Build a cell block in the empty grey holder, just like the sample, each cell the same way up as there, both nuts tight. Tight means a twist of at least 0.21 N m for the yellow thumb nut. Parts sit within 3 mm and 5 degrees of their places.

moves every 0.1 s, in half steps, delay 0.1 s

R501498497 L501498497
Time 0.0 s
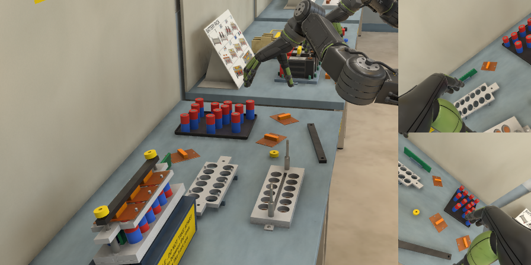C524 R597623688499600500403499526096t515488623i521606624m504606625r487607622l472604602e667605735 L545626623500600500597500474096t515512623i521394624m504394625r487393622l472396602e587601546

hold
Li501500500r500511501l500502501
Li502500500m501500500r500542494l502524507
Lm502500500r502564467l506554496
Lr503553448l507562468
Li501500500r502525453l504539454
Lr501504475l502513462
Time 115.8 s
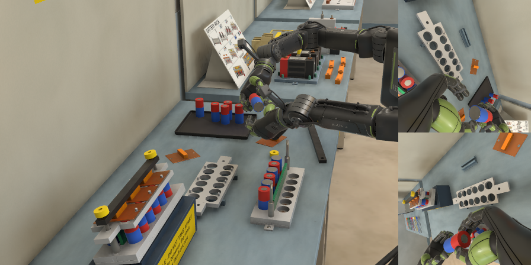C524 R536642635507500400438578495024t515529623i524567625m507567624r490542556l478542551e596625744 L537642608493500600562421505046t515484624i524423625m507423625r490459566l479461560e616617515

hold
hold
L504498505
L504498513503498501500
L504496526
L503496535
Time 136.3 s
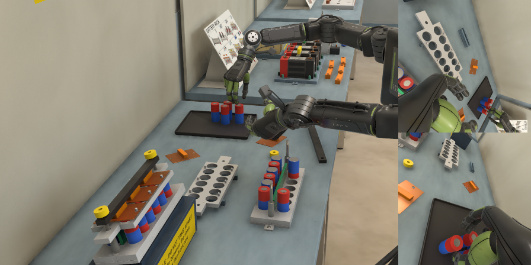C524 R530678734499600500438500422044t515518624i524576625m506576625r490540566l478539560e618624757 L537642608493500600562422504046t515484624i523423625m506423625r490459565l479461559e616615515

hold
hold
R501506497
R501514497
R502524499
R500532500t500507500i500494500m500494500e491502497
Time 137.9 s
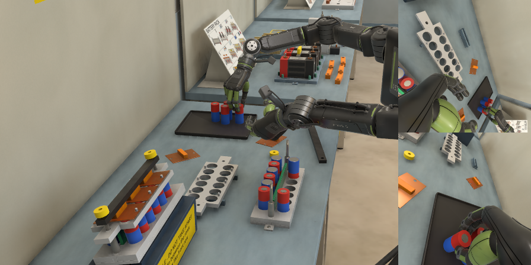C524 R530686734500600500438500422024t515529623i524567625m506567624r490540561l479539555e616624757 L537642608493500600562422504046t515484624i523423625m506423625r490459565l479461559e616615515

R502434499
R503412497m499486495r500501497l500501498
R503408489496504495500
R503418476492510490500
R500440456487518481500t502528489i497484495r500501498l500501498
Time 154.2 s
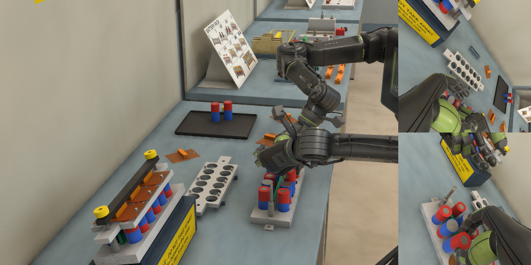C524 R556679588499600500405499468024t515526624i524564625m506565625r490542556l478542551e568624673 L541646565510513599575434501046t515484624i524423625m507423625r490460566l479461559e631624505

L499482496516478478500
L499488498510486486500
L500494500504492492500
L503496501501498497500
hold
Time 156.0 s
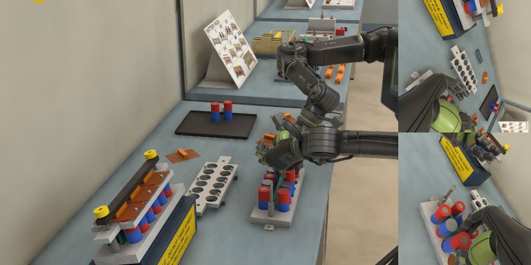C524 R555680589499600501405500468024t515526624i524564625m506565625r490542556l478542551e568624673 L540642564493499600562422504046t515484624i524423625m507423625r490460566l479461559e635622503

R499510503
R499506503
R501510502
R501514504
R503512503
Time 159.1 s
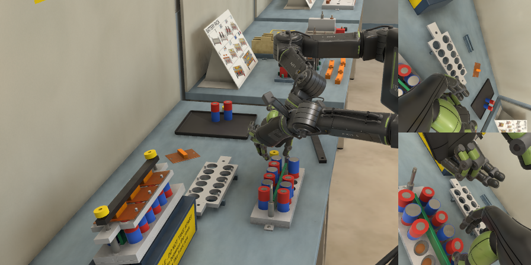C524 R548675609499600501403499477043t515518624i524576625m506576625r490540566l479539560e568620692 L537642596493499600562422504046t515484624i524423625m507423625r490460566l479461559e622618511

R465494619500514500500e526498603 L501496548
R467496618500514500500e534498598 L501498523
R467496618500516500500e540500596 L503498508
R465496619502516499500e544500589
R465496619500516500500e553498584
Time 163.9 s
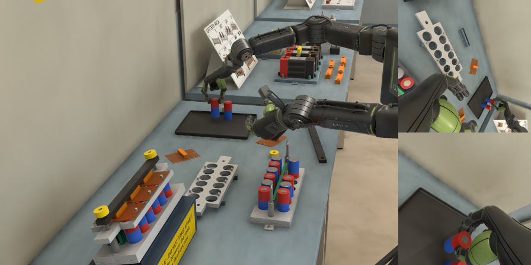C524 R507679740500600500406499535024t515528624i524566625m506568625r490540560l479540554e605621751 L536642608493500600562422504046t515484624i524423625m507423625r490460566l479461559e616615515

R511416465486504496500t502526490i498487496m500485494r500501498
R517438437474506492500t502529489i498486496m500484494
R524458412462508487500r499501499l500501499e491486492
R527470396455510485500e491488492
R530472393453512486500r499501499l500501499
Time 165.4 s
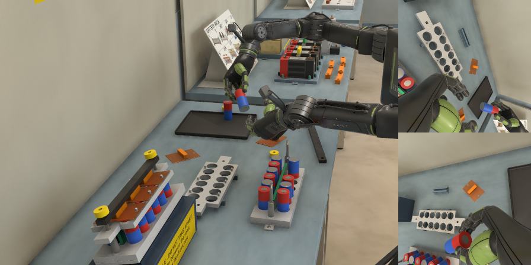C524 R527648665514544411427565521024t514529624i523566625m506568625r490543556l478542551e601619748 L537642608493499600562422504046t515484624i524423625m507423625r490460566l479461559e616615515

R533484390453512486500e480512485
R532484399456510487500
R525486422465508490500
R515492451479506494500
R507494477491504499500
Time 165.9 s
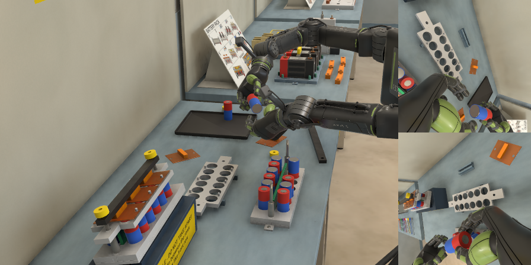C524 R535643637508505400437578498024t514529624i523566625m506568625r490543556l478542551e596623745 L537642608493499600562422504046t515484624i524423625m507423625r490460566l479461559e616615515

hold
R504498499498500501500
Rt505527490
hold
R502496499
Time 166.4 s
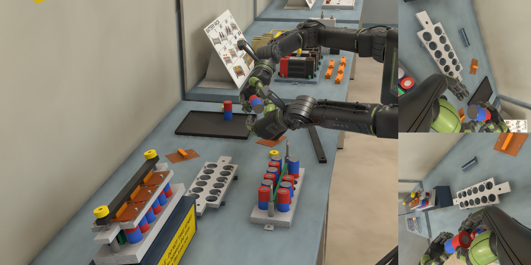C524 R535642634507500400438578496024t514529624i523566625m506568625r490543556l478542551e595624744 L537642608493499600562422504046t515484624i524423625m507423625r490460566l479461559e616615515

hold
L503498503
L505500509500498500500
L504500518
L503502528503496501500
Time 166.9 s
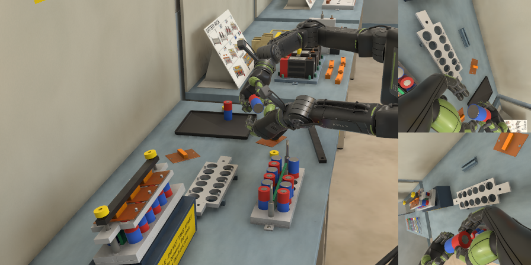C524 R535642634507500400438578496024t516529624i523566625m506568625r490543556l478542551e595624744 L537642608493499600562422504046t515484624i524423625m507423625r490460566l479461559e616614515

L504502537
L502500537
L502500531t500488500i500511500m500512500
Rt502527490m499485494 L501498521
L501498510t500489500i500512500m500512500
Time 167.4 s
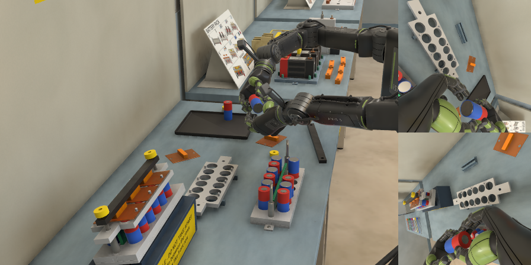C524 R535642635507500400438578496024t516529624i523566625m506568625r490543556l478542551e595624744 L537643617491498600562422504046t515484624i524423625m507423625r490460566l479461559e611611520

Lt500492500i500505500
Lt501496499i499502499m499502499
L504496501t502483495i499507498m499507497r500500498l500499498
Lt503472490i498513496m499513494r500500497l501500497
Lt504470488i498514495m500515493
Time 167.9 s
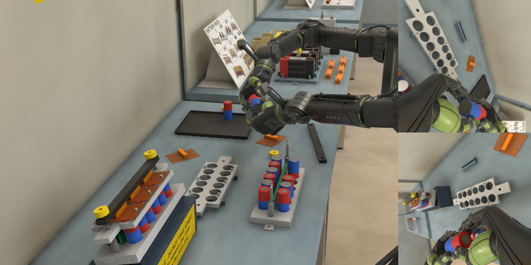C524 R535642635507500400438578496024t515529624i523566625m505568625r490543556l478542551e595624744 L536643619491498600562422504026t515474624i524433625m506433625r490460565l479461559e611610521

Rt501514496i500493498m500492497 Lt504469488i498517494m500517493r500500497l501499498
Rt500501500i500499500m500499500 Li498517495r500500497l501499498
Rt500498500i500502500m500502500 L502498499l500500498
Rt500496500i499504500m500504500 Li497516495r500500497l500500498
Rt500490500i499509500m500509500r500499502l500499501 Lt503471489m498516494l500500498
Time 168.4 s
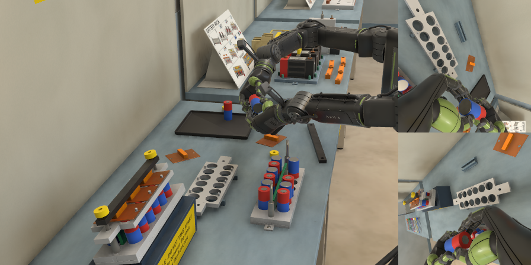C524 R535642635507500400438578496027t515527624i524567625m505569625r490543556l478542551e595624744 L537643619491498600562422505023t515473624i525434625m507434625r490460561l479460555e611610521

Ri500509500m501509500r500498506l501497503 Lt503473490i497515495m499515494r500499497l500499498
Rt500494500i501505500m501505500r500499505l500499504 Lt503474491i497514496l500499498
Rm501499500r500499503l500499503 Lm500513495r500499498l500499498
Rr500500502l500501504 Lt503475492i497513496r500499498
Rr500500502l501499504 Lt503476492l500499499
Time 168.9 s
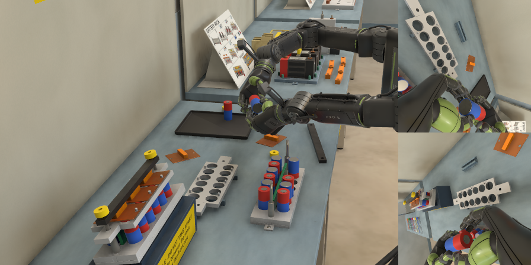C524 R535642634507500400438578496044t515518624i524576625m506578625r490541561l478540555e595624744 L536643619491498600562422505024t515473624i524434626m507434625r490459557l478459552e610610521

Rr500500502l501499504 Lr500499499
Rr500500502 Lr500498499
R502498506r500500502 L503498497t503477492m500512495
R500498519r500500502 L504498492
R499500540503498501500r500500502 L505498484501500502500
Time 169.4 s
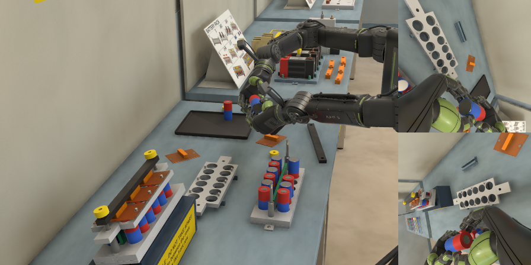C524 R535642635507500400438578496043t515518624i524576625m506576625r490541564l479539559e596624744 L536643619491498600562422505024t515473624i524434626m506434625r490457556l478458551e610610521

R497500566508498504500 L507498477497504505500t503476492m499513495
R495506586517494507500 L509500476493512511500
R490512596530488513500 L510502480487520519500t502475491i498514495
R485518600539484517500 L511506484482528527500
R483520602544484519500 L511506484478532530500
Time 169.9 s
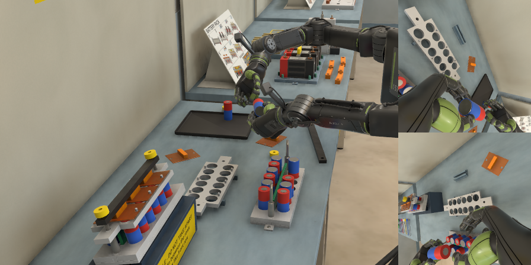C524 R533645654511513401433575503043t515518624i524576625m506576625r490541566l479539559e604624750 L538644614499504600568427503024t515473624i524434625m505435625r490457556l478458551e613616517

R483522602547484520500e514484510 L512508485477534533500
R485520602547482520500e511484507 L515506487476534535500t503474491i498514496m501513495
R486520599547482520500e509490503 L515506489475534533500
R486522599547484520500e508494506 L515504489477534533500
R485524600547484520500e508494506 L515506489477536533500
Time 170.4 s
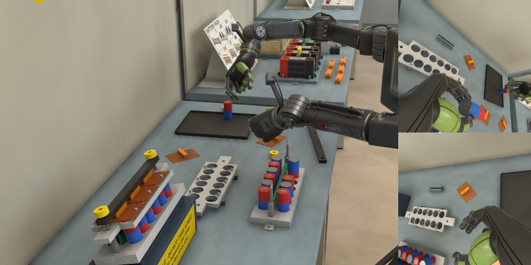C524 R529653683519555418419556519043t515518624i524576625m506576625r490541566l479539559e608621753 L542648610524529592587451493024t515473624i524434625m506434625r490457556l478458551e613621518

R486524599547484520500 L517508488475536533500
R488524597547482520500 L518506490475534533500
R488524597547482520500 L518506490477534533500
R488524597547484520500 L518504490477534533500t503475492e492490507
R488526597547484520500 L517506488477534533500e493486504
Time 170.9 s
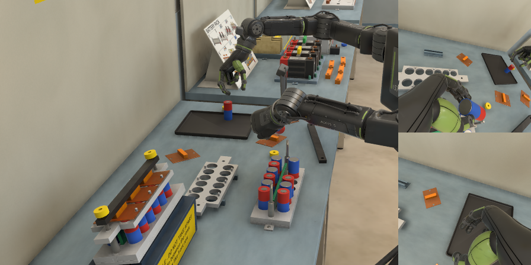C524 R524661711516587452408530524043t515518624i524576625m506576625r490541566l479539559e612620755 L546651607538558572593475472024t515473624i525434625m507434625r490457556l478458551e612622519

R490528596547484520500 L520506489477534533500
R488528592545484521500 L520506489475536533500
R492534578537486517500 L520506491475536533500
R495542556527490512500 L520508491477534533500
R498540532518494509500 L520508491477534533500
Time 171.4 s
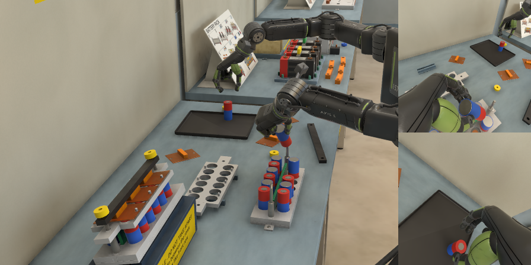C524 R520670738503600492402504517043t515518624i524576625m506576625r490541566l479539559e617621757 L551655603535583543584493446024t515473624i524435625m507435625r490457556l478458551e611619519

R499532511 L522508489477534533500t503476492i497513496m499512495
R502518499 L522508489477534533500
R503506497 L522508489477534533500
L522512491477532531500e505486496
L520518491480530528500t503475491
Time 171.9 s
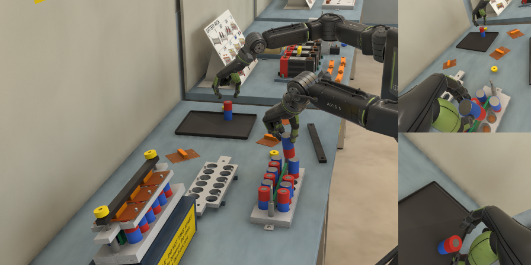C524 R519678743499600500401499514043t515518624i524576625m506576625r490541566l479539559e618622758 L555658600515598514563501422024t515473624i524434625m506435625r490457556l478458551e613617518

L516530492484524522500
L511548494490514514500
L507560496
L503566497501502502500t503474491i498515495m500513495
L502556499
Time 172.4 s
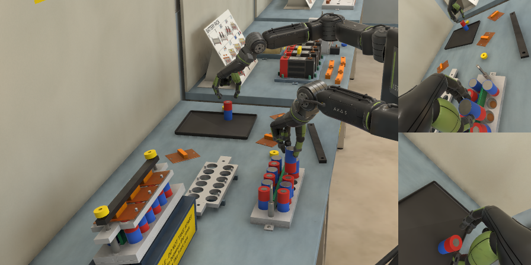C524 R519678743499600500401499515043t515518624i524576625m506576625r490541566l479539559e618622758 L557669598500600500548500412024t515473624i524434625m506435625r490457556l478458551e614619517

L504540499500500500500e497512503
L504520499
L502506499
L502498499
Lt502475492
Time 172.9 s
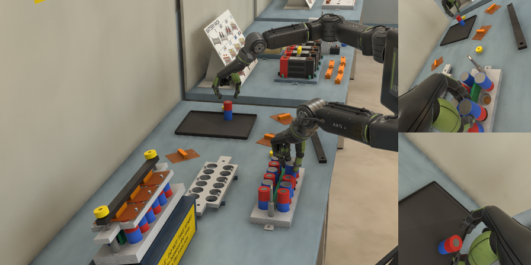C524 R519678743499600500401499515043t515518624i524576625m506576625r490541566l479539559e618622758 L557679598499600500548500412024t515473624i524434625m506435625r490457556l478458551e614623517

hold
R501502497 L501498497
R501508497 L501500497
R504518499 L501502497501500497500
R504530499 L499506498
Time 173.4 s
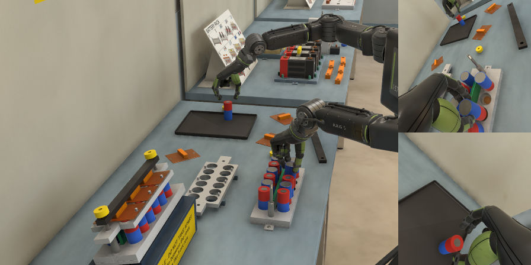C524 R519680743499600500401499515043t515518624i524576625m506576625r490541566l479539559e618623758 L557680598500600500548500412024t515474624i524435625m506435625r490457556l478458551e614624517

R501532497t500512500i500488500m500488500 L499508498502500499500i498513496m500511496
R501522497502500499500 L501508497502500499500
R504510499t500511500i500488500m500488500 L501510497
Rt500502499i499500499m500500499 L501512497
R504502499t502514496i498496498m500496497r500500498l500501498 L504514499
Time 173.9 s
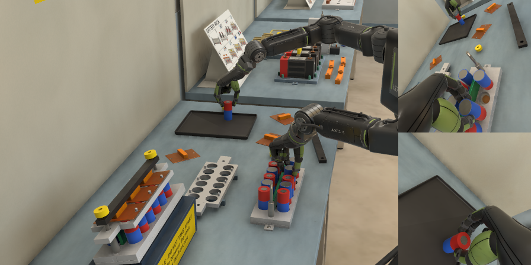C524 R519686743500600501401500515026t515525625i524566626m506566626r490541566l479539559e617624757 L557682598501600501548501412024t515473624i524435625m506435625r490457556l478458551e613625517

Rt503526491i498490496m499490494r500500497l501500497 L502512499t502476492
Rt503529489i498486496m499486494 L502506499
Rr500500497l501501497
R501492497t503529489i498484495m500485494r500500497l501500498
R501480497l500500498
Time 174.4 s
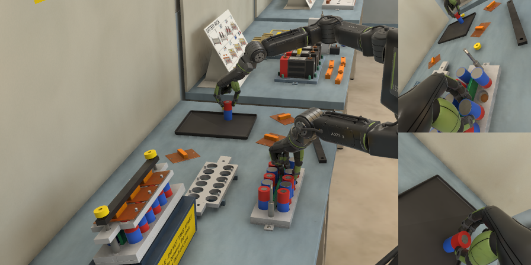C524 R519686743500600501401500515024t515528623i524567625m506567624r490540562l479540556e617624757 L557685598501600501548501412024t515473624i524435625m506435625r490457556l478458551e613627518

R501458497r500500497l500500498
R502436499
R504420499r500501497l500501498e506484504
R503416497e499484503
R503430497e497488499
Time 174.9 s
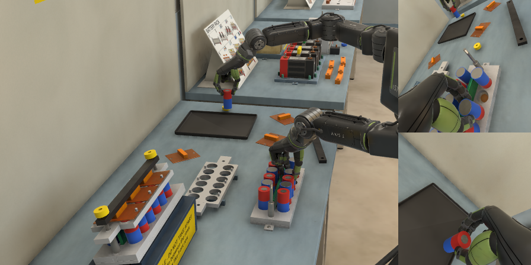C524 R519672743500600501401499515024t515528624i524566625m506566624r490541558l479540553e618622758 L557685598501600501548500412024t514473624i524435625m506435625r490457556l478458551e613627518

R501452497500500500500m499485495r500501498l500501499
R501470497 L502498499
hold
Rt502529489r499501499l500501499
hold
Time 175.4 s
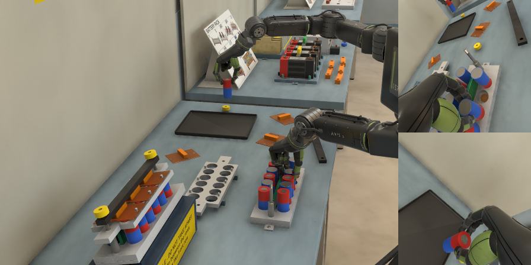C524 R519664743500600500401500515024t515528624i524566625m506566625r490542556l478541551e618620758 L557685598501600501548500412024t515473624i524435625m506435625r490457556l478458551e613627518

hold
R507492483t503528490i498486496m500486494r500501500 Lt502488497i498507498m500506498
R513488464500496500500 Lt499500500i500501500m500501500
R522478434500494500500 Lt500502500i500498500m500498500
R528470406500492500500t503527490 Lt500503500i500496500m500495500
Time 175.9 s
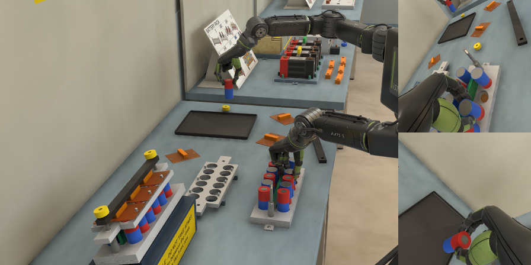C524 R521663738500600500401500513024t514528624i524566625m506566625r490543556l478542551e618620758 L557685598501600501548500412026t515475624i524434626m506434626r490457556l478458551e613627518

R533466390501488502500 L503498497t500505500i500493500m500492500r500501502l500501501
R537466382500488500500t503526491m500487495 L503496497i499494500r500504503l501503503
R537466382500488500500 L502488499t500502500m500497500r500501505l500501504
R537466382500488500500i498487496e460488482 L502476499i499499500r500501504l501501503e498496501
R537466382500488500500t503525491e452484476 L501456497r500500507l500499504e499482498
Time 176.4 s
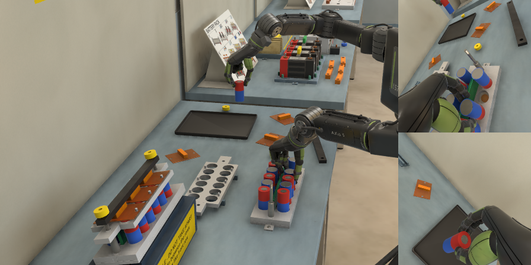C524 R530655708499600501400499503024t514528624i524566625m506566625r490543556l478542551e614619756 L557684598501600501548500412038t514480624i524427625m506426626r490459559l478460554e613626518

R537466382499488498500e445484468 L501440491500496500500l501501504e503470497
R537466382499488498500e439482461 L499436473500486500500l501501504
R537466382500488500500 L497440453500476500500
R539466382500488500500 L493448429500466500500
R538466380500488500500 L490458413498456501500
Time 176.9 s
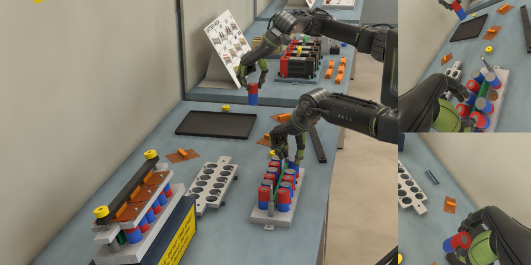C524 R539646676499600501400499492024t515528624i524566625m506566625r490543556l478542551e600615747 L556669591501600501559501419038t514480624i523427626m506427626r490460566l479461559e617620514

R537468382500488500500 L489464403498452501500
R536474385500488500500e433472419 L488466401498450501500e552478472
R536494387502490499500e440472413 L489466403498450501500
R535514389500490500500 L488464405498450501500
R534534394500488500500 L488466407497452499500
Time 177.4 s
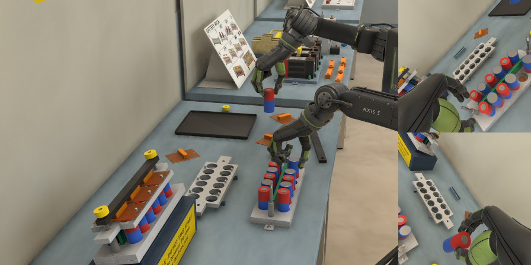C524 R549642645499600502402499482024t515528624i524566625m506566625r490543556l478542551e582608727 L552660564500600501589500454038t514480624i523427626m506427626r490460566l479461559e631614505

R533548396500488500500 L489466415497456499500
R533556396498490501500 L491474435498466501500
R534556398498490501500e469520405 L496484461498478501500
R531556410498490501500 L501492483
R526556426500492500500 L501496497500498500500
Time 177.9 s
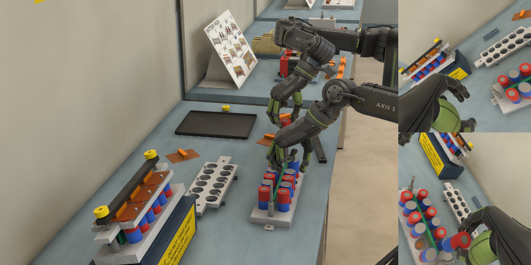C524 R557656616499600502404499472024t515528624i524566625m506566625r490543556l478542551e570611701 L550654547500600500599500483038t514480624i523427626m506427626r490460566l479461559e638612502

R517562455500494500500
R510564478 L501496504
R505566496
R503562503e501532496
R501546504e501522502
